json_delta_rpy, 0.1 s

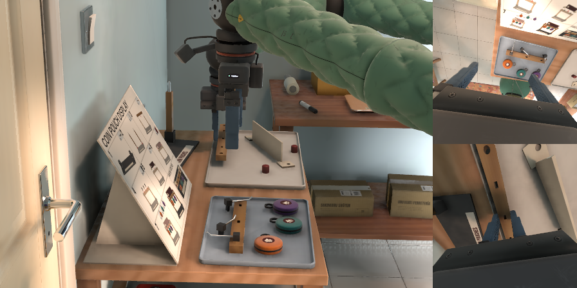R 755 -204 42, 0 0 -100, -100 -6 0, 25. L 685 357 239, 0 0 -100, 2 -100 0, 110. Camera 597 1504 611, 10 -94 -33, -99 -11 1

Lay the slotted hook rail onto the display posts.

{"right": {"position": {"x": 6.8, "y": 2.2, "z": 18.2}, "rotation": {"roll": 0.0, "pitch": 0.0, "yaw": -0.8}, "grip": 0.01}, "left": {"position": {"x": 2.7, "y": -18.8, "z": -11.9}, "rotation": {"roll": 0.0, "pitch": -0.2, "yaw": 2.6}}}
